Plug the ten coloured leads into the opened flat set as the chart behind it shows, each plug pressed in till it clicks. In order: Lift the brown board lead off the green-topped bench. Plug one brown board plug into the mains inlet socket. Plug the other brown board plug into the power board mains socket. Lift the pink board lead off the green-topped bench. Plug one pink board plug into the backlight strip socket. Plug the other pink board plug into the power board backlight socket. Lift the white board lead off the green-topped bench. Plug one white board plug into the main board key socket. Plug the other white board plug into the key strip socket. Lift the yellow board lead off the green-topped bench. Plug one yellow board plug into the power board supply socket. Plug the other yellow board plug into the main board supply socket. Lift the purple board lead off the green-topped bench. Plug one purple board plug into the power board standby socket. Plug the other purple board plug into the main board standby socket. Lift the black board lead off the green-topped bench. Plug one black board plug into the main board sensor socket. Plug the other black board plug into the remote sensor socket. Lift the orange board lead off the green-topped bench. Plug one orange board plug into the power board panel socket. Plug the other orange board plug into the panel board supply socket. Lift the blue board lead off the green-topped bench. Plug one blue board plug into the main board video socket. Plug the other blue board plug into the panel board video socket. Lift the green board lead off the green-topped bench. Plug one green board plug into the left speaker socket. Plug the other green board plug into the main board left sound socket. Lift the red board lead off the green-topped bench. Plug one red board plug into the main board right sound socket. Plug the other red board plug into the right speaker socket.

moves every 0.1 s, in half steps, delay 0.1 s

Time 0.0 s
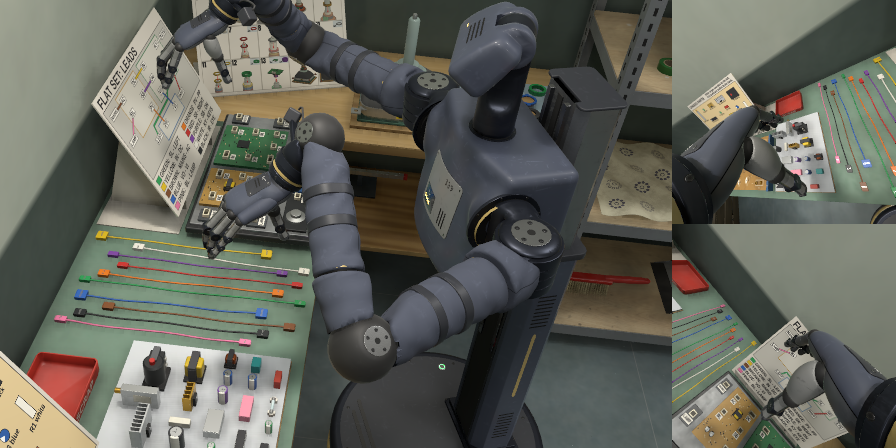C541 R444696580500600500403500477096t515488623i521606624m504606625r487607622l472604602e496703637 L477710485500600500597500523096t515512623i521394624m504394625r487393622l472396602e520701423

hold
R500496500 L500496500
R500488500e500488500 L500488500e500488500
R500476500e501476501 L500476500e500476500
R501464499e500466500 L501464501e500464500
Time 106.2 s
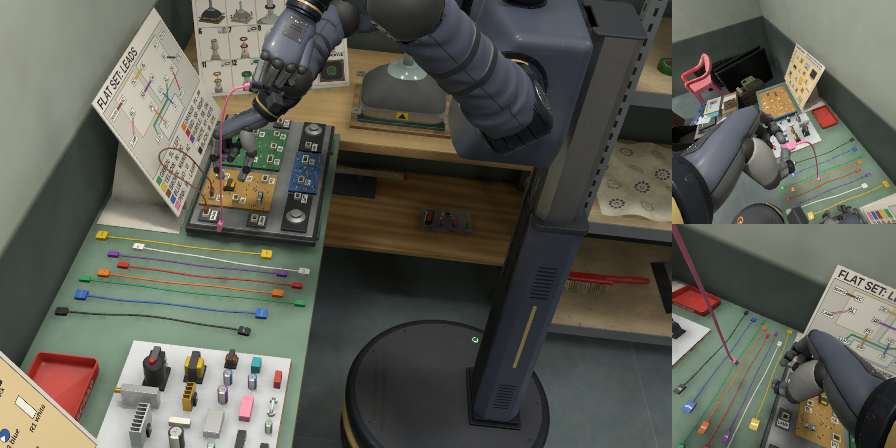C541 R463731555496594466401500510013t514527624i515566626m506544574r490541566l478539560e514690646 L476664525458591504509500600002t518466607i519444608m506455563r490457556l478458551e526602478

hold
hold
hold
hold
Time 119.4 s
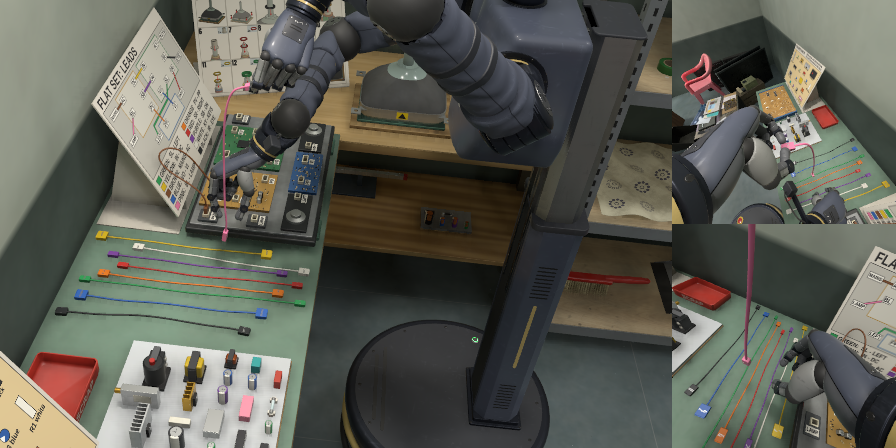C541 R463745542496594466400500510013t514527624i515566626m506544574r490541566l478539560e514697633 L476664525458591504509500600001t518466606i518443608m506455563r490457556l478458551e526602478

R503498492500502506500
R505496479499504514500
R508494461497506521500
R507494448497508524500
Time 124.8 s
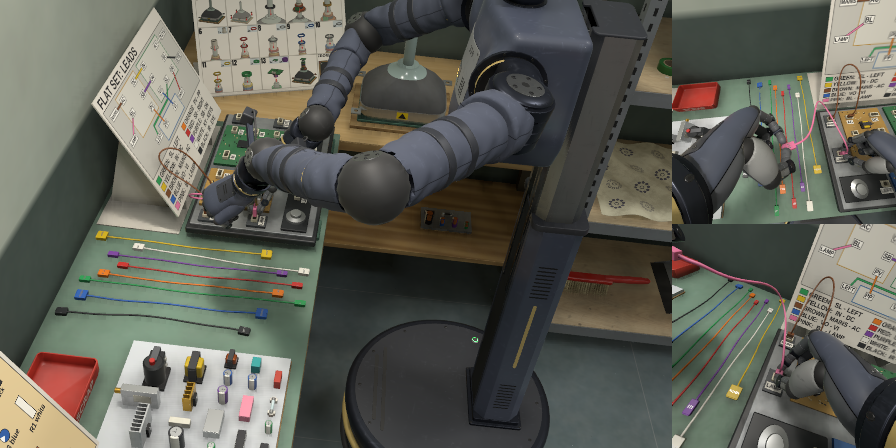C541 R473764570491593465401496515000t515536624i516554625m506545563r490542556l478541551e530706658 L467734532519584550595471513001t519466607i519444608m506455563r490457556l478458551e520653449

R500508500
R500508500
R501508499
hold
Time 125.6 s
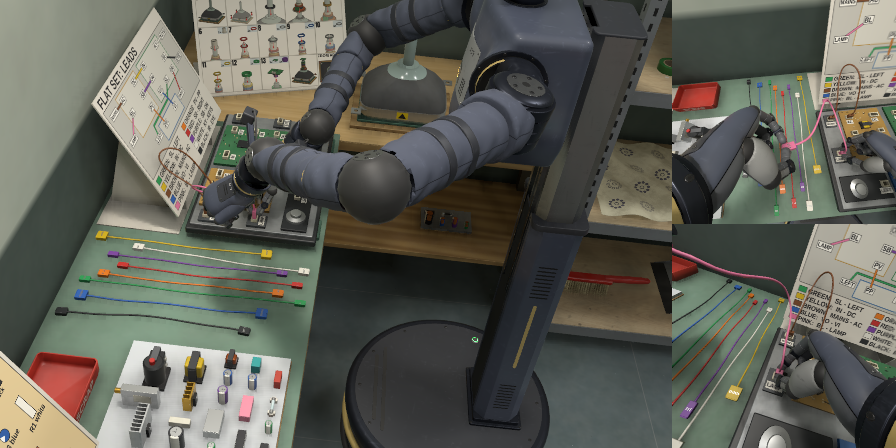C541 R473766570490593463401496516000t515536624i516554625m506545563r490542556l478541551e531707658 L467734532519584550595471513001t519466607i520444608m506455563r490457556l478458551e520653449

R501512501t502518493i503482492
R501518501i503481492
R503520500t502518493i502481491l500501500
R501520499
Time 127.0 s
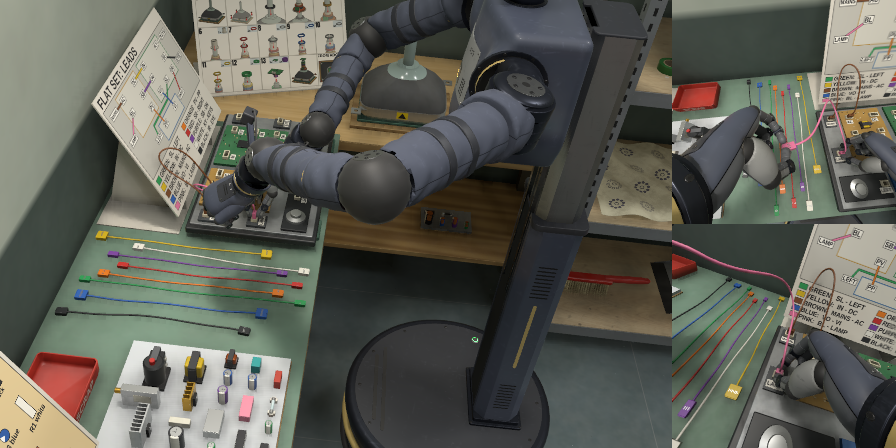C541 R473768570490593463401495516000t516536624i517555625m506545563r489543556l478542551e532708658 L467734532519584550595471513001t519466607i520444608m506455563r490457556l478458551e520653449

Rt500497500i499502499
Rt500496500i499503499
R500498500t500494501i499509500m500498503r500498503l501498503
Rt500496501i499509501m500499503r500499503l500499503
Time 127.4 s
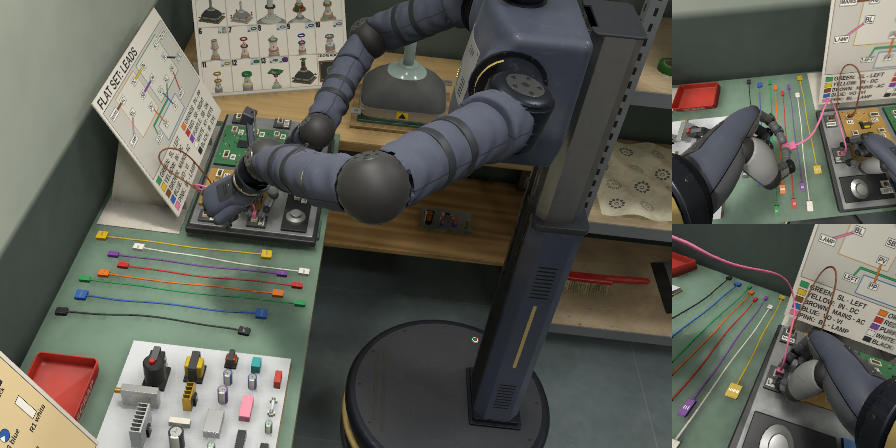C541 R473768570490593464401496516006t516531624i516559624m506545564r490542557l478541552e532708658 L467734532519584550595471513001t519466607i520444608m506455563r490457556l478458551e520653449

Ri499506501m500499507r500498506l500499504
Rt499499500m500500505r500500504
R500498503r500500504
R501488507m500500502r500500502l501500502e494488508
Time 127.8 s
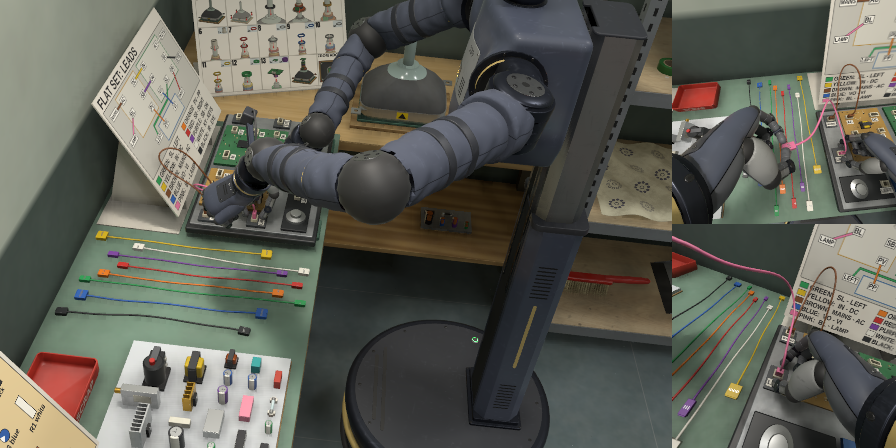C541 R473768570490593464401496516011t515529624i515566625m506543570r490541563l478540556e532708658 L467734532519584550595471513001t519466607i520444608m506455563r490457556l478458551e520653449

R501474513499500499500m500500502r500500502 L500500500501500501500
R505460520493506490500m500500502r500500502 L501498501503496503500
R506450527488512478500m500500502l500500501 L504498504505490506500
R507442529479520465500m500500502r500499501 L507496507509482510500
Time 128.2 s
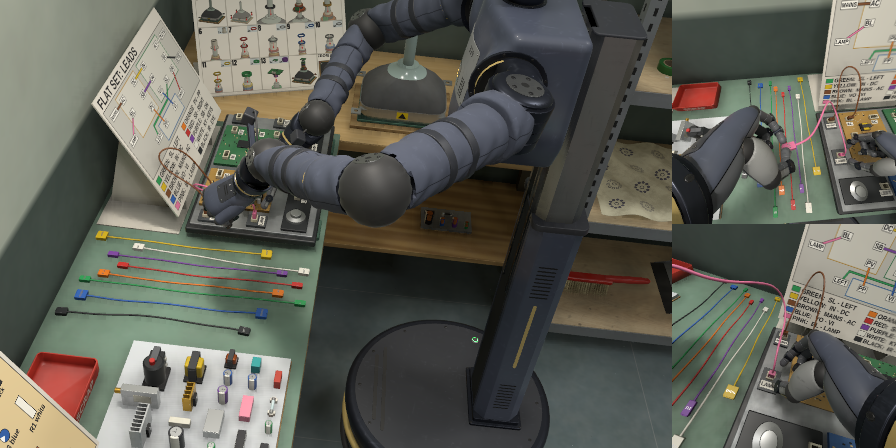C541 R474760574496591460402504520011t515528624i515566625m506543572r490541565l478540558e531703663 L467734533515584553595473515001t519466607i519444608m506455563r490457556l478458551e521654448

R510436529473526455500 L508494509513476515500
R509436525469528450500l500499501e498460531 L509492510517472519500
R508440517469528450500e497464524 L509492513517472522500
R503448500470528449500l501499501 L507492510513476518500
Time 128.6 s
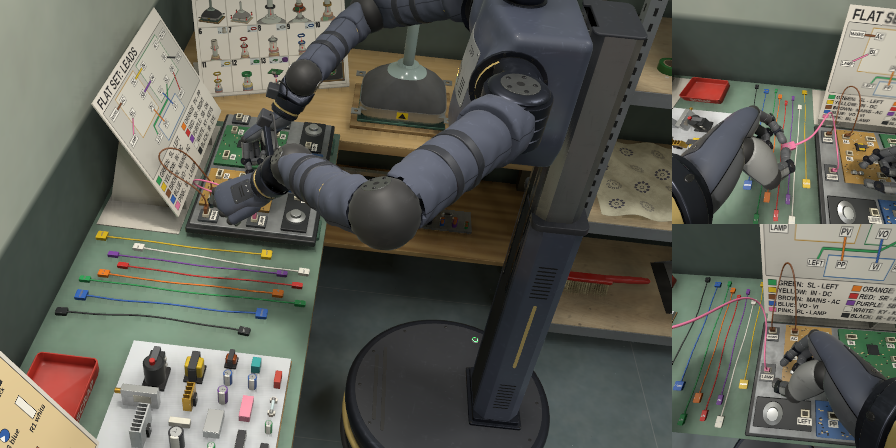C541 R477746579515578439416543534011t515528624i515566625m507543574r490540566l478540559e531695670 L468732535493578562593483531001t519466606i519444608m506455563r490457556l478458551e525663444

R498456483470528449500 L504494507511482512500
R494464460469528450500 L501496504507488507500
R490470447469528450500 L501500501504494504500
R490474441469528450500 L501500501
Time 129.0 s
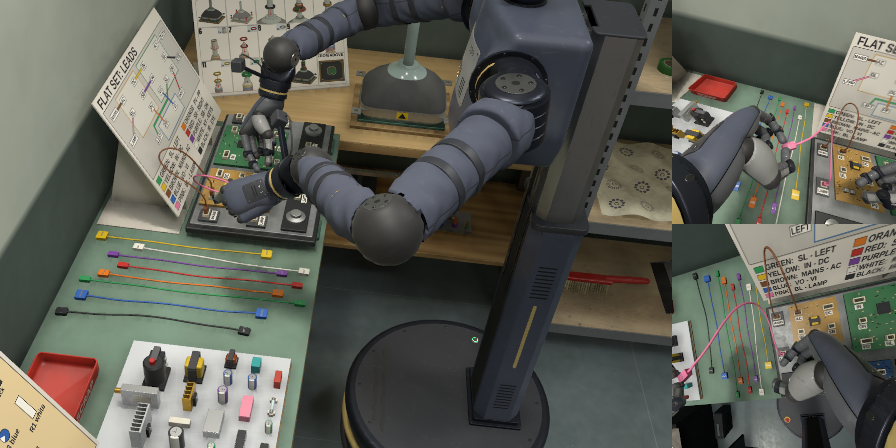C541 R476737571525554419447577535011t515528624i515566625m507543574r490540566l479539559e528696664 L468731537482573565591487540001t519466606i519444608m506455563r490457556l478458551e526667444

R492474440469528450500
R492474440470528452500
R491476436471528453500
R490484426475524460500e482516447
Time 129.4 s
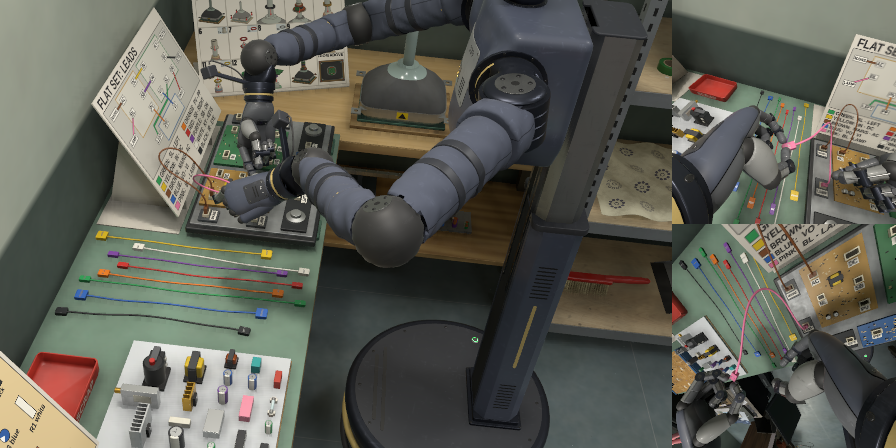C541 R474730557521525405486597522011t515528624i515566625m507543574r490540566l479539559e524701654 L468731537482573566591487540001t519466606i519444608m506455563r490457556l478458551e526667444

R487492420482516471500
R477498432491508484500
R473504452
R477504475
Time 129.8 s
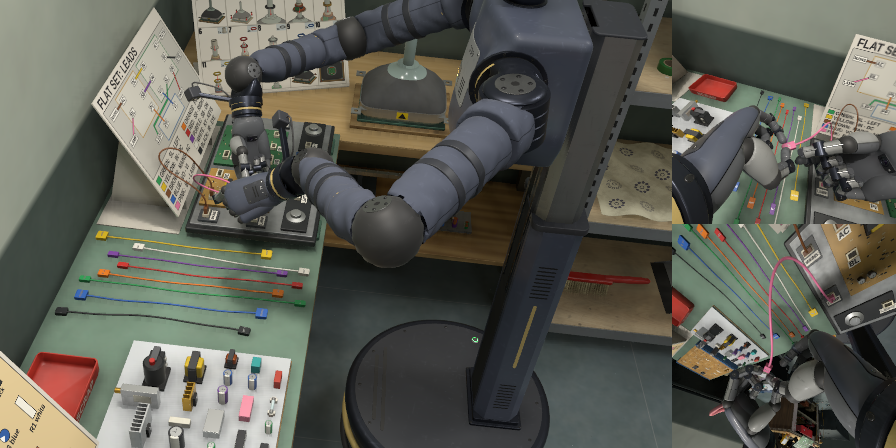C541 R469729542516514402502599514011t515528624i515566625m507543574r490540566l479539559e519702641 L468731536482573566591487540001t519466606i519444608m506455563r490457556l478458551e526667444

R486502491
hold
hold
hold
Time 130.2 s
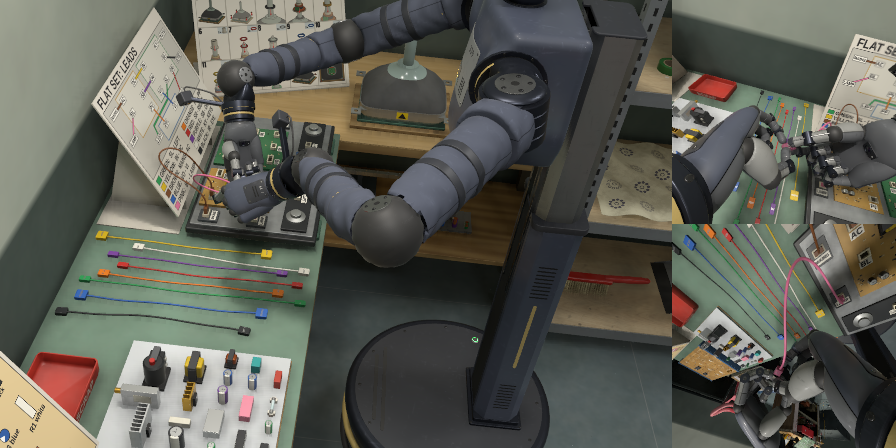C541 R467729541516514402501599514011t515528624i515566625m507543574r490540566l479539559e518701639 L468731537482573566591487540001t519466606i519444608m506455563r490457556l478458551e526667444

hold
R497506500492500497500t500504500i500495500
R496510501483500493500
R497508500488500495500t500504500i501494500
Rt500504500i501494500
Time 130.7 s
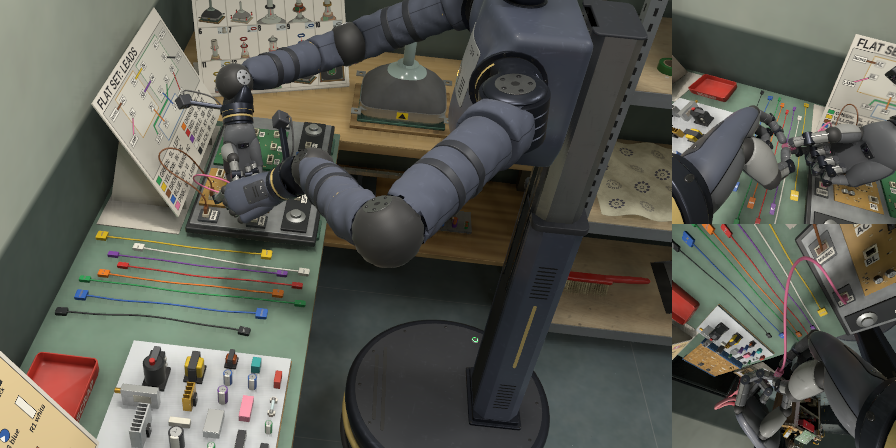C541 R467730541517506402504600507006t515532624i515562626m507543574r490540566l479539559e520704638 L468731537482573566591487540001t519466606i519444608m506455563r490457556l478458551e526667444

R500498500t500504500i501494500 L500500500
Rt500504500i500494500
Rt500504500i501494500
Rt500502499i500496498
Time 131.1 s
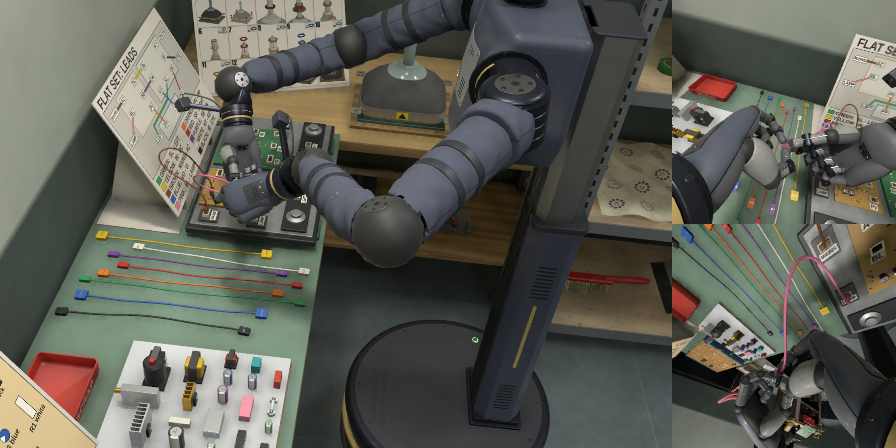C541 R467730541516506402504600507000t515535625i516556626m507543574r490540566l479539559e520704639 L468731537482573566591487540001t519466606i519444608m506455563r490457556l478458551e526667444

Rt500506498i501493497m500500499r500500499l500500499 Lt500495498i500504498
Rt501511496i502489495m500500497r500500497l500500497 Lt500498499i500501499
Rl501500497 Lt500501500i500499500
Rt501511496i502489496m500500497r500500497 Lt500502500i500498500
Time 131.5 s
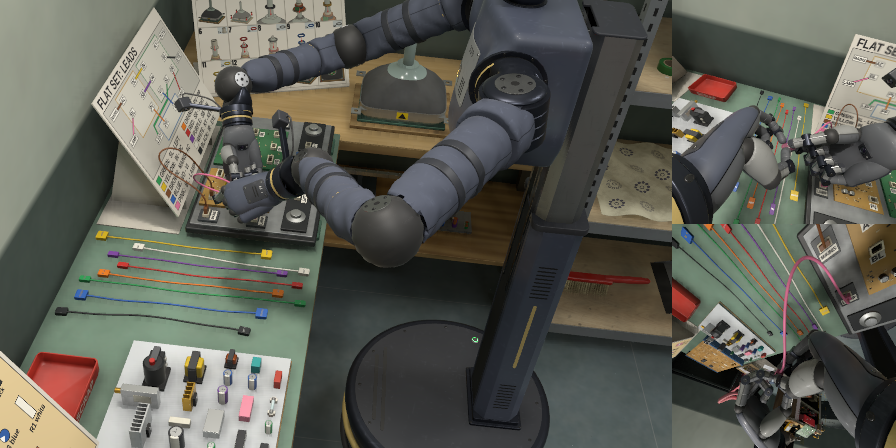C541 R467730541517506402504600507000t515536624i516554625m507543572r490540564l478539557e520704638 L468731537482573566591487540001t519466607i519444608m506455563r490457556l478458551e526667444

Rm500500497r500500497l501501498 Lt500504500i500496500
Rm500500497l501501498 Lt500505500i500494500m500500501
Ri502488496m500500497r500500497l500500498 Lt499506500i499491500m500501505r500501502l500500503
Rt502510497m500500497l500500498 Lt499504500m500501506r500502506l501502505
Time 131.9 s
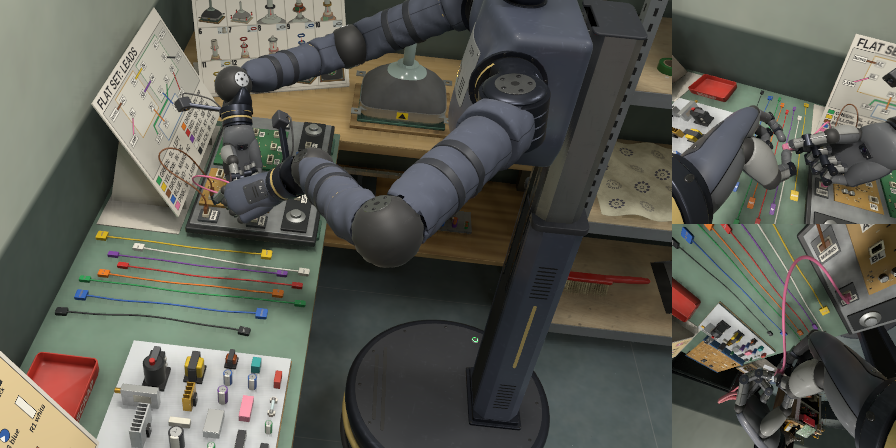C541 R467730541517506402504600507000t515537624i516555626m507543568r490540561l479540555e520704639 L468731537482573566591487540009t519471606i519438608m506455563r490457556l478458551e526667444

Rm500500497r500501497l500500498 Lt499502500i498496500m500500506r500502504l500501503
Lm500500506r500502506l501502505
Rm500501498r500501498l500501498 Lm500500505r500501505
R498500504
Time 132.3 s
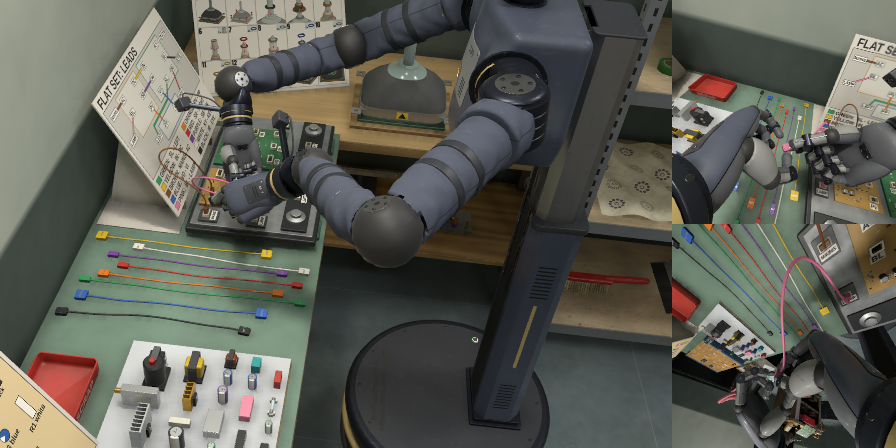C541 R467730541516506402504600507000t515536624i517554626m507544565r490541558l479540552e520704639 L468731537482573566591487540014t518474606i517433608m506456572r490460563l479461557e526667444

R495500512500498500500 L501498499r500500502l500500501
R493500528503496506500m500501499r500501499l500501500 L503494495l500500501
R494500541509492513500 L506490489m500500501
R497502551518482527500 L505486488499502499500
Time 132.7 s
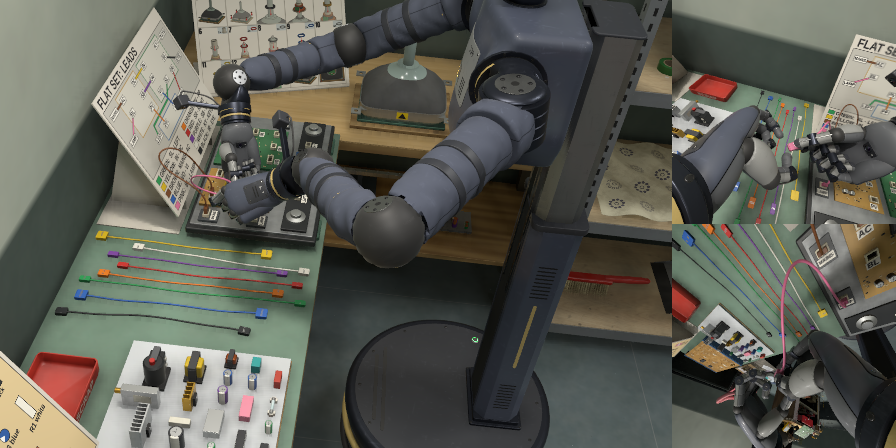C541 R466731545518508402501600508000t515536624i517554626m507545563r490541557l478541551e520703641 L468730536482573566591487540014t518474606i517432608m506456574r490460566l479461559e527666443

R504502558525474540500r500502499 L502486490497504497500
R508504560530472546500 L491494502495508494500
R508504560530472546500 L481504517493512493500
R508504560530470546500e504466550 L476508524493514490500
